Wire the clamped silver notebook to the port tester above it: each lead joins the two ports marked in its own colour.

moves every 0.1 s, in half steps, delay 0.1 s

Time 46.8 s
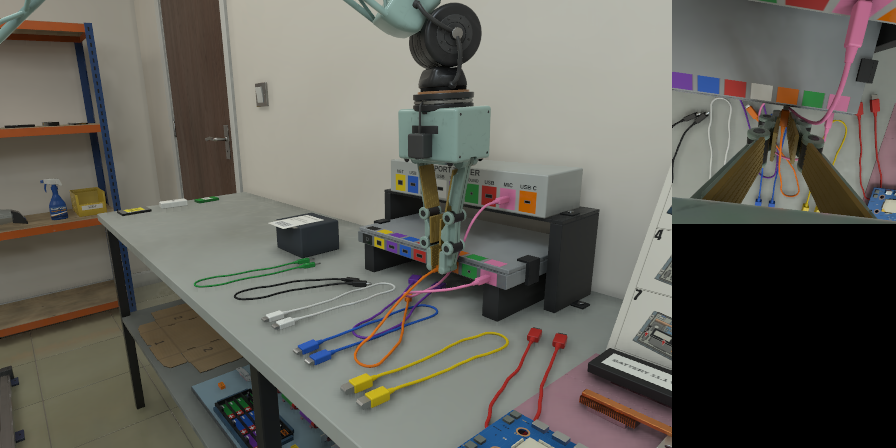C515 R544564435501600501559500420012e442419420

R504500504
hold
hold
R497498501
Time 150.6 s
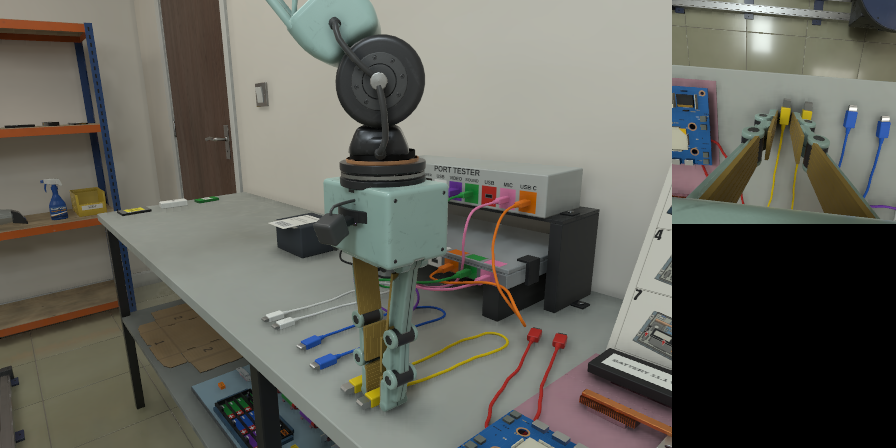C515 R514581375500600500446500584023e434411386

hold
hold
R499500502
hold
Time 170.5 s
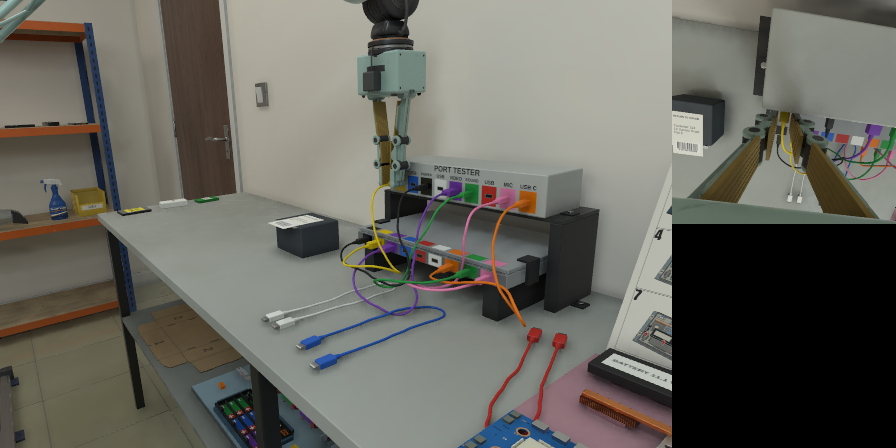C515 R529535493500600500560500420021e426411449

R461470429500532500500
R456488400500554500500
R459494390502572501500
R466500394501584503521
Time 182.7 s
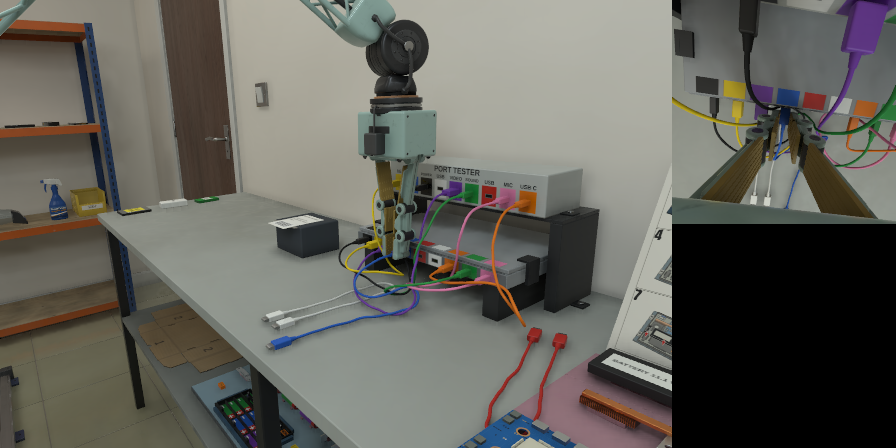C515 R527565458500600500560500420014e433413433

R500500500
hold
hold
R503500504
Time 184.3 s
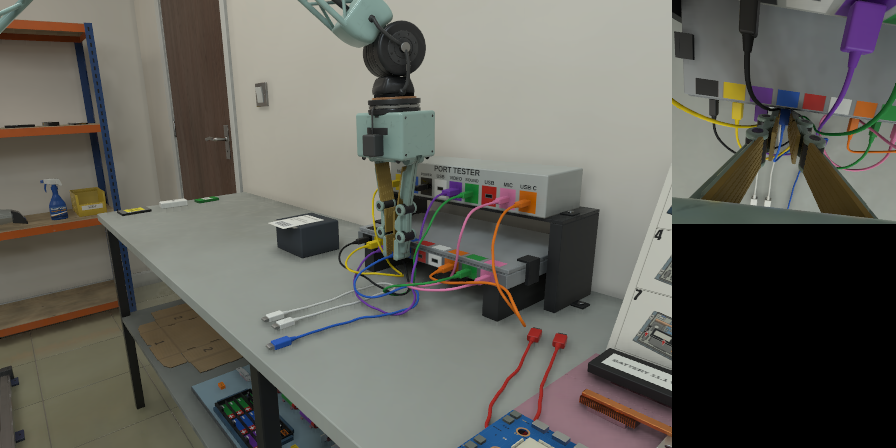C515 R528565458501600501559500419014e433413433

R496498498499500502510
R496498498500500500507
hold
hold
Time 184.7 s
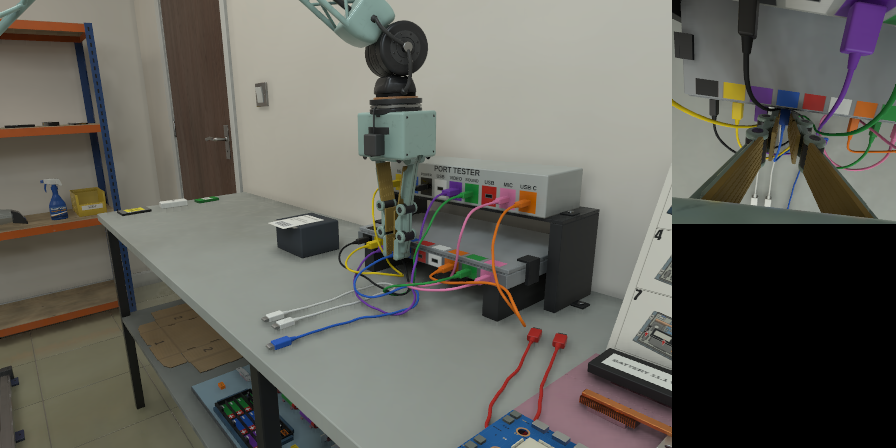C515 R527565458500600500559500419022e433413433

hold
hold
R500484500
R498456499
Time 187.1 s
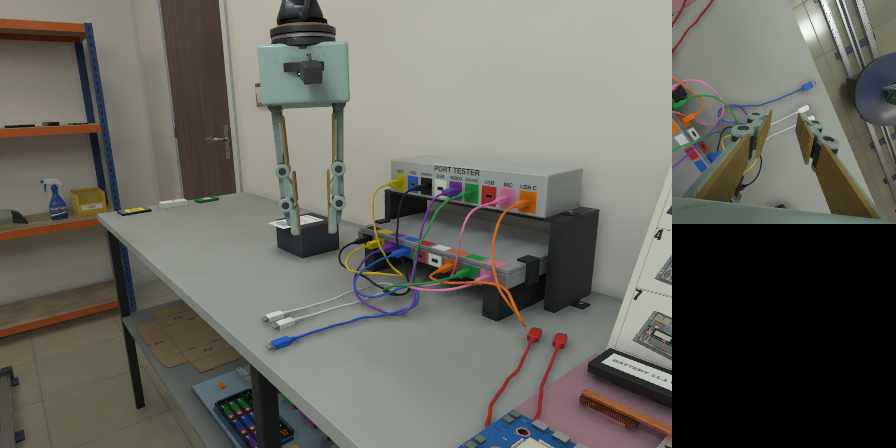C515 R490545419500600501402500522042e400384411

R470550470499582502500
R469554469499582502500
R468556466498584499500
R470552470498566499500
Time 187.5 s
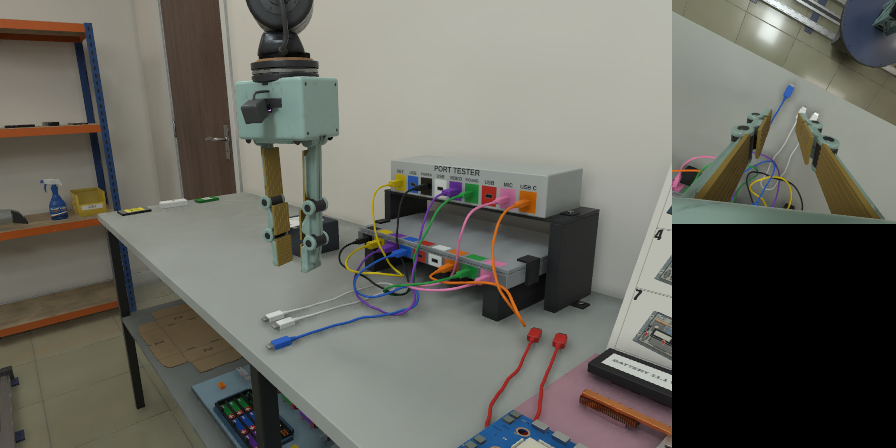C515 R484556413500600500429500570042e403385408

R474540476500540500500
R486524484500518500500
hold
R500500500497500501500
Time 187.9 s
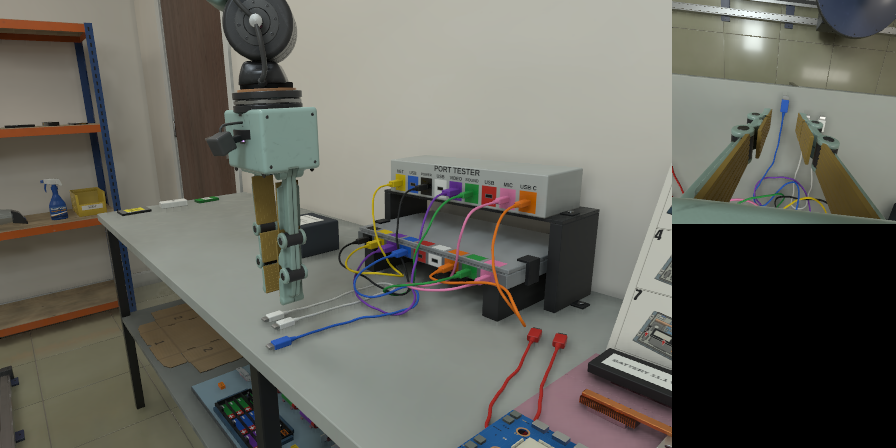C515 R480562410501600501444499583042e405386406

hold
hold
R499530502500500500482
R501562503
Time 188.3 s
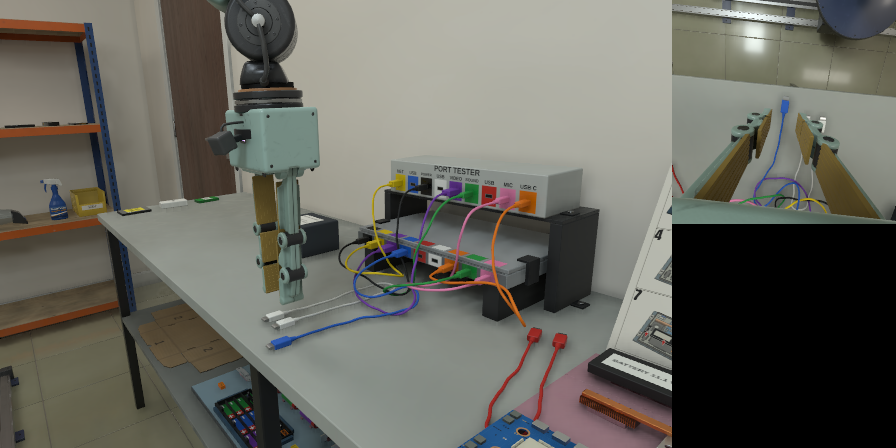C515 R480564410500600500444500583042e406387407

R504578502
R500572500
R500556500
R500538500
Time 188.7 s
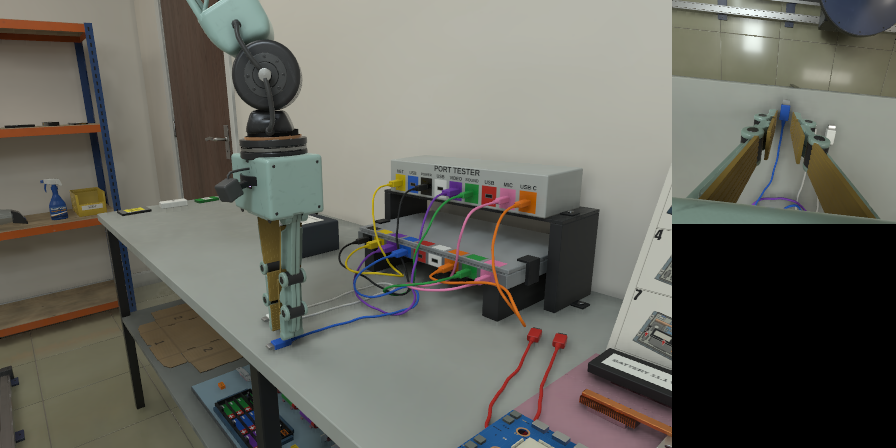C515 R481580410500600500444500583024e418395407

R498516499
hold
R500502500
hold
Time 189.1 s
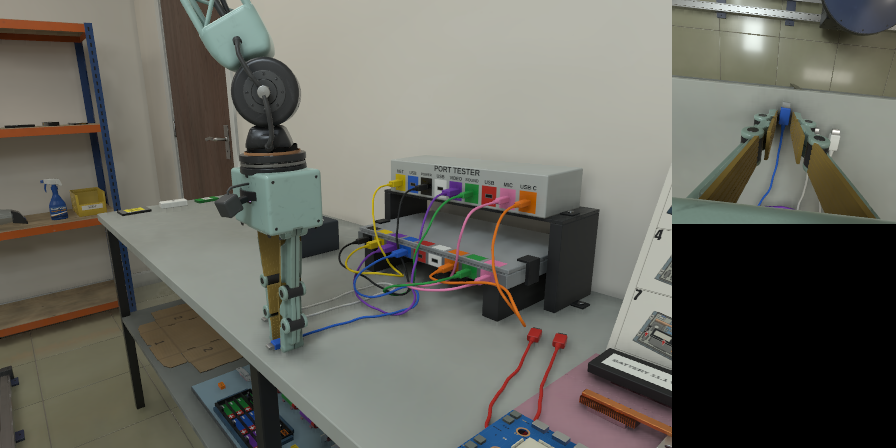C515 R481581410500600500444500583024e419396407

R502502501500500500490
R502502501500500500490
R500502500500500500490
R500502500500500500490
R500500500500500500492
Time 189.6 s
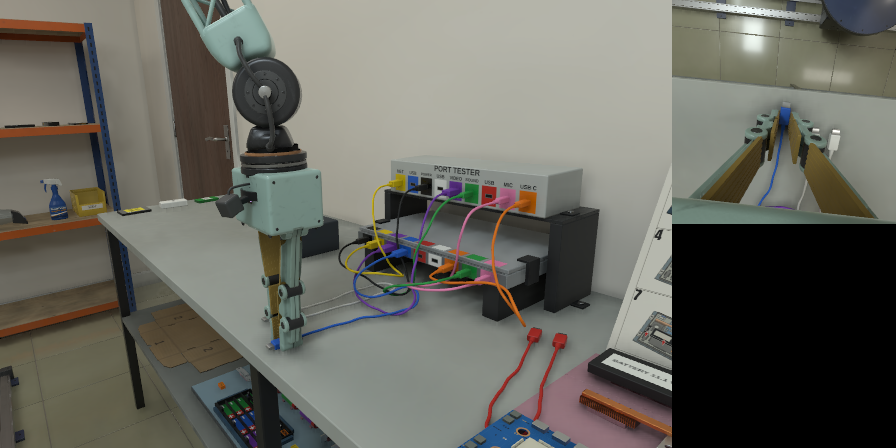C515 R481582410500600500444500583015e419396407

R500500500500500500492
R500500500500500500492
hold
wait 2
R500472500
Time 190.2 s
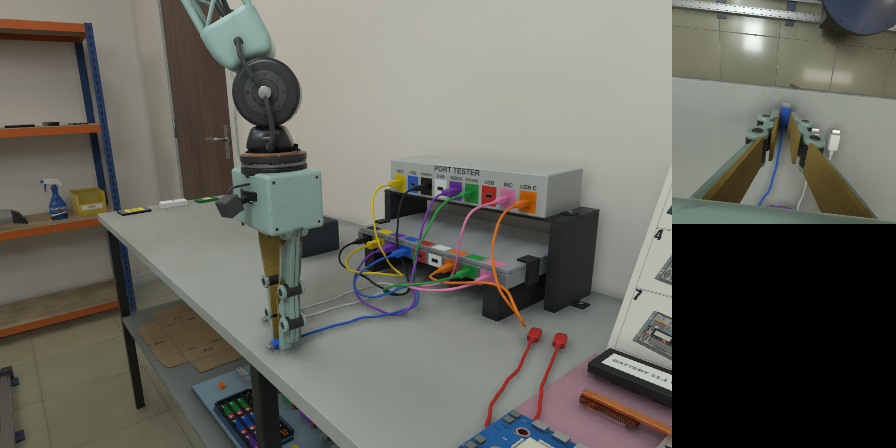C515 R481582410500600500444500583014e419396407

R502442501500494500500
R502410505500472500500
R508396511500448500500
R516394526499430502500
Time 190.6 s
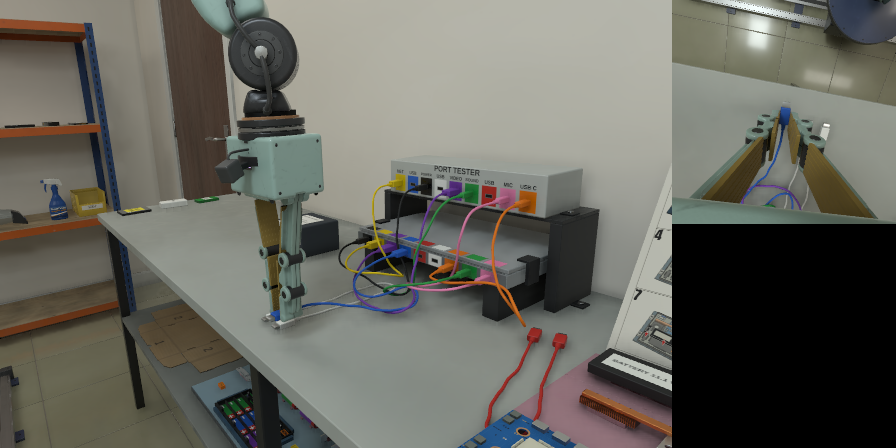C515 R481564411501600500428501569014e406387408

R527408540499422502500
R535422551498418504500
R536428554501416503500
R540440558502414501500
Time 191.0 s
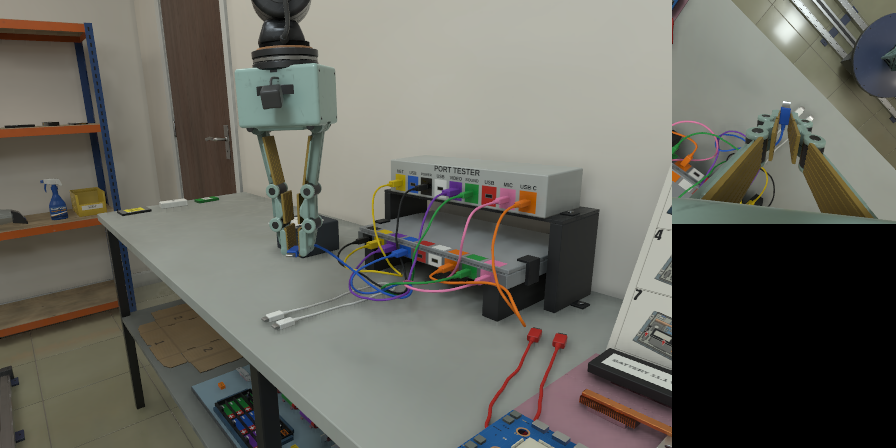C515 R489543423500600499400500506014e399383412

R539444560502414501500
R542454563502416501500
R546464565503416499500
R548476569503416499500
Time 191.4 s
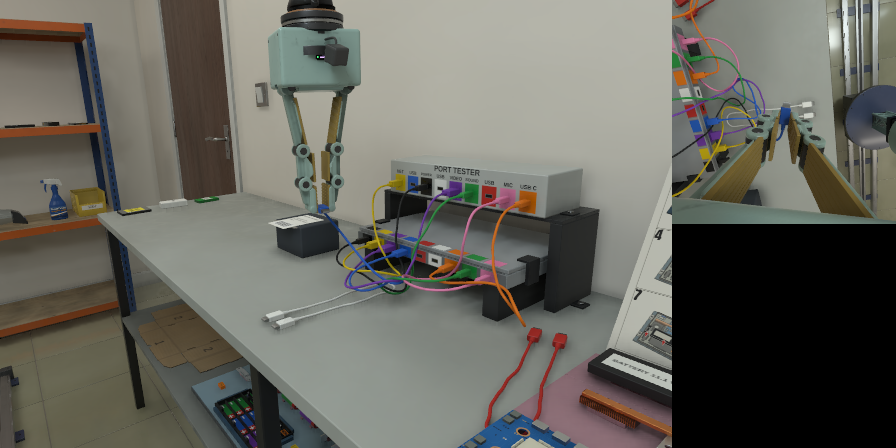C515 R497534435500600499412499452014e400384418

R547482571503416499500
R550492574503416499500
R549498576503416499500
R552502580503416499500
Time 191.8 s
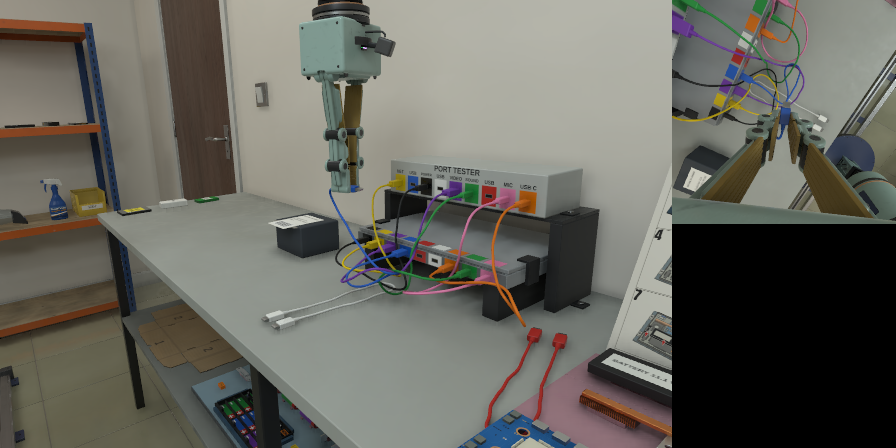C515 R508531451499600499459499409014e408390426

R553502578503416499500
R556504581504416497500
R556504584504418497500
R557506587502422496500
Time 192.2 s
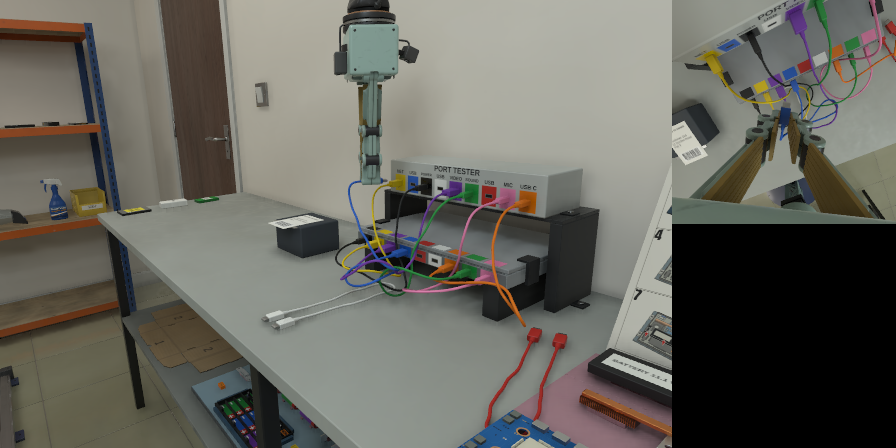C515 R519531468499600499522500403015e418399435

R557510587502428496500
R542524563504448497500
R527536536504472497500
R520532519504490497500
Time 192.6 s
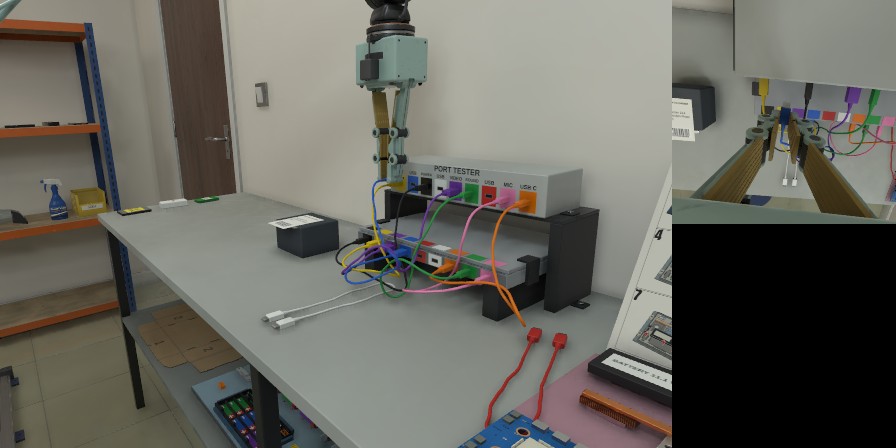C515 R529536482499600499559500419015e426409444

R516520513
R510508507
R504502502501500498500
hold
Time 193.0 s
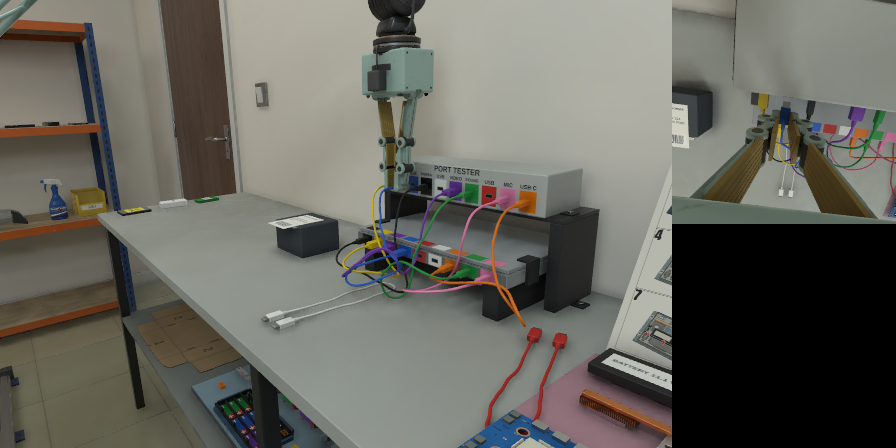C515 R531538484500600500560500420015e428412445

hold
R507500504
R513498506
R513500506
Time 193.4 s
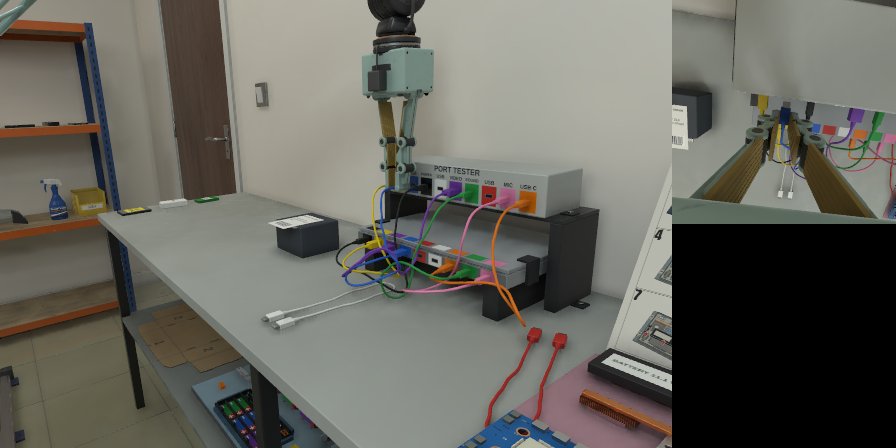C515 R532538485500600500560500420015e429412445

R508500506
R508500506
R508500506
R508500506
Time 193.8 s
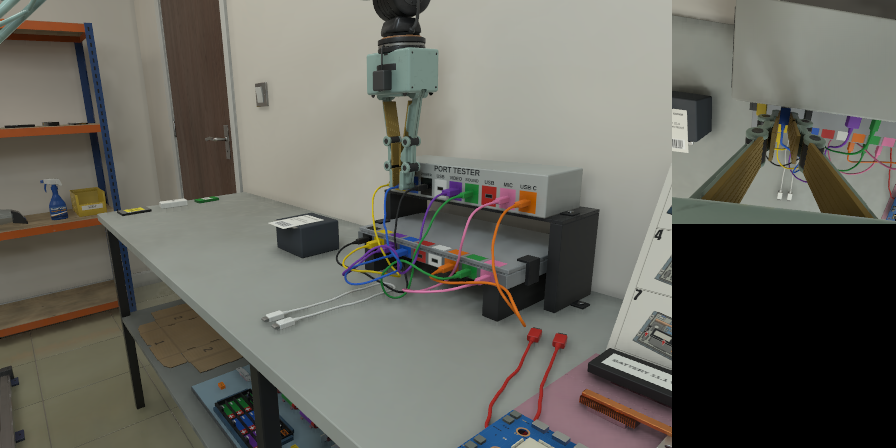C515 R534538486500600500560500420015e431414446

R510500507
R512500508
R512500508
R513500509
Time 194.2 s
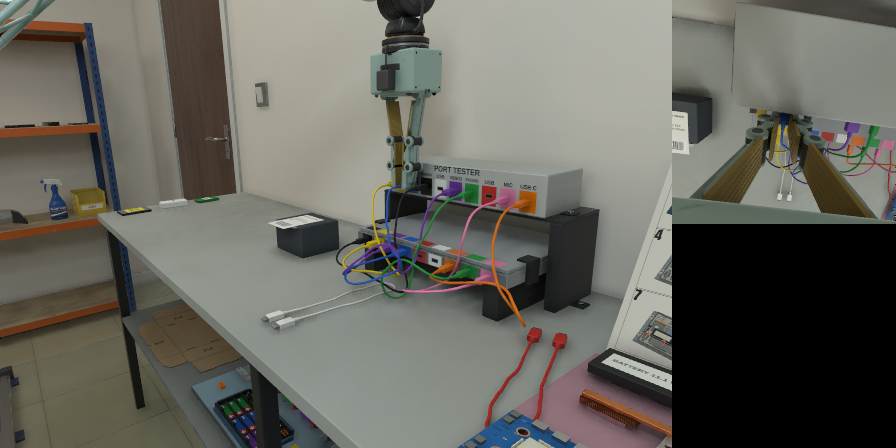C515 R536538487499600499560500420014e432416447

R513500509
hold
hold
R504500502
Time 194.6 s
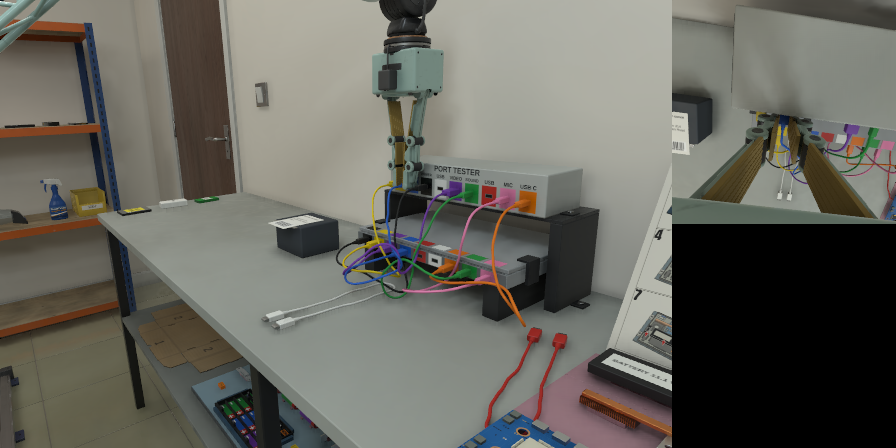C515 R536538487498600499560500420014e433417447

R497500496
R496500496
hold
hold
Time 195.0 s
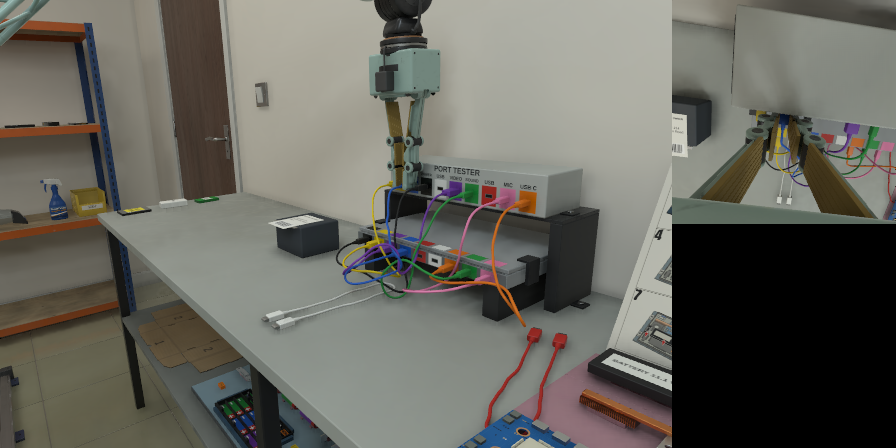C515 R536538487501600500560500420014e431415447

R496500498499500502510
R496500498500500500507
hold
hold
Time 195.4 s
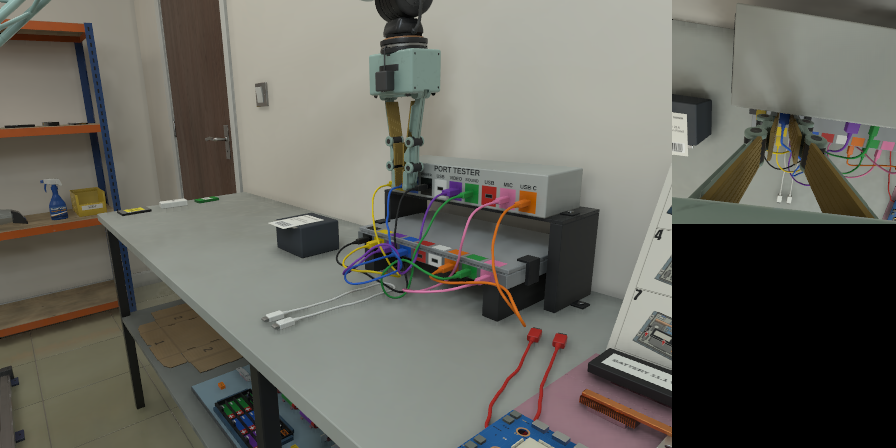C515 R535538487501600500560500420022e431415446

R498496499
R494474495
R485454486500504500500
R459458462500522500500
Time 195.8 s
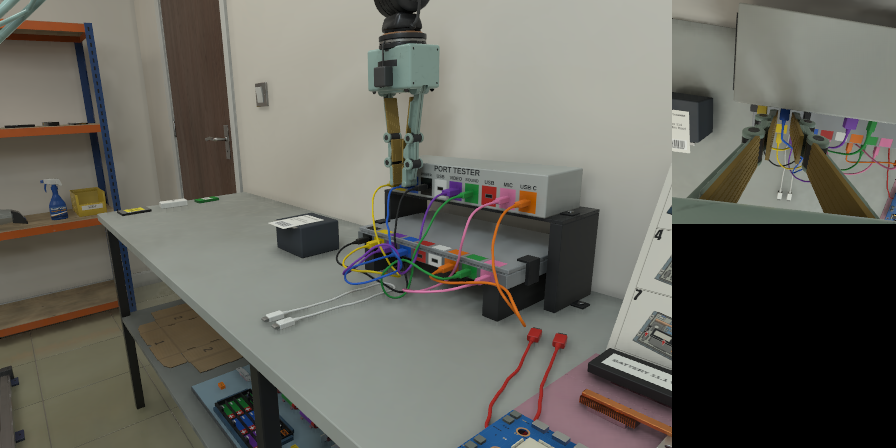C515 R534533485501600500559500419022e428412445

R436482437499542502500
R431494428499562502500
R438498431501578503520
R443500436501584503500
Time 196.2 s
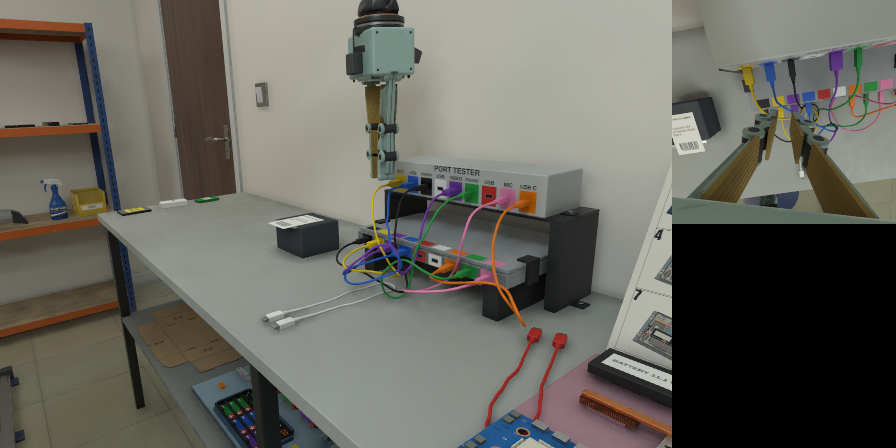C515 R518531469501600501510501400022e417399436

R446502437498586504500
R449502441498586504500
R451502442498584504500
R452500445498584504500
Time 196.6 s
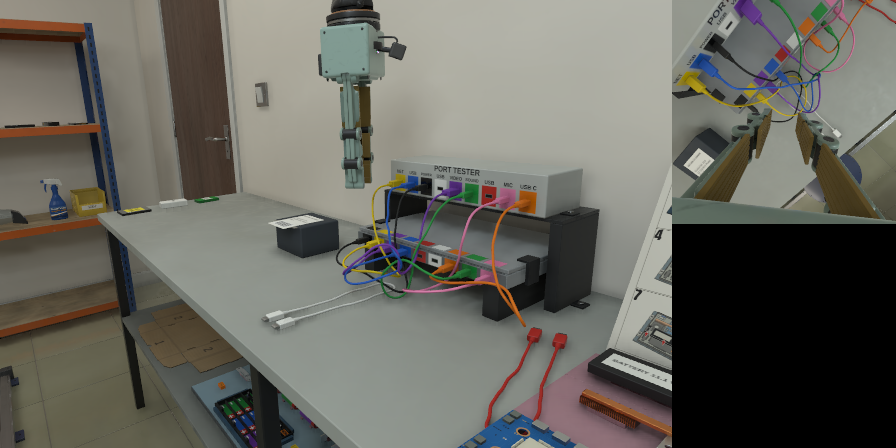C515 R509531458501600501454501411042e408390428

R453502447498584504500
R453506445498584504500
R453510445499584502500
R456518449499584502500
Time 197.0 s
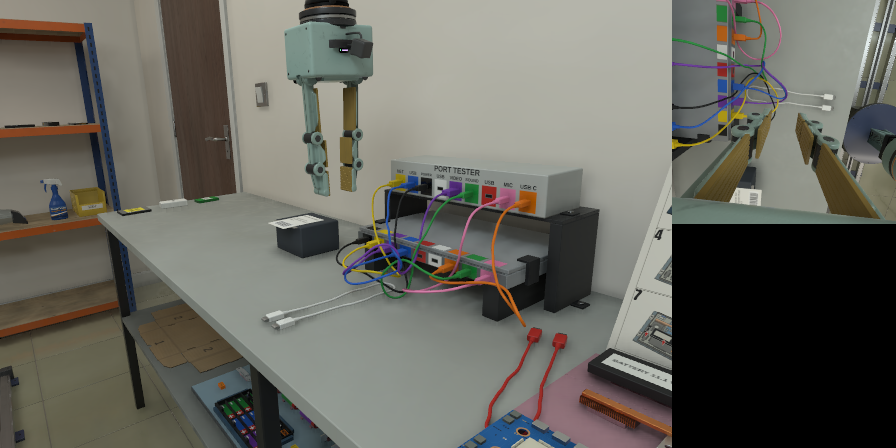C515 R498532446501600501410501457042e400385422

R458526450498584504500
R461538454498584504500
R462548456496584503500
R464558460497584501500
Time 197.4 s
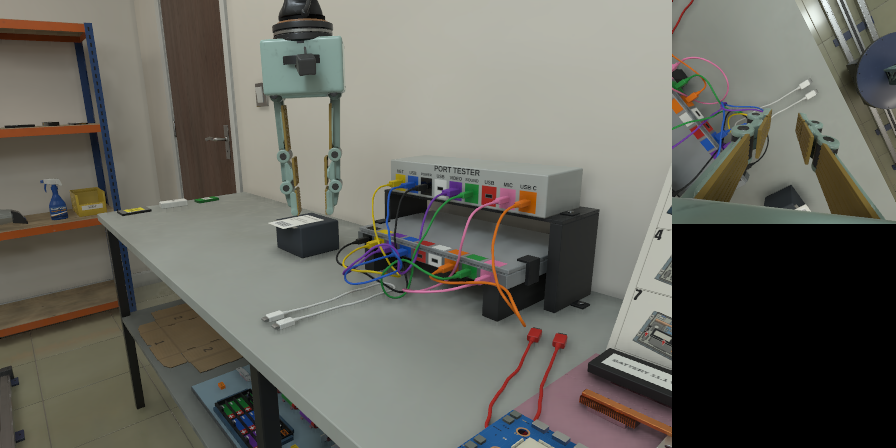C515 R488542434500600500404500529042e398383418

R468566466499584502500
R471572468499580502500
R473572469499572502500
R477558475498548499500
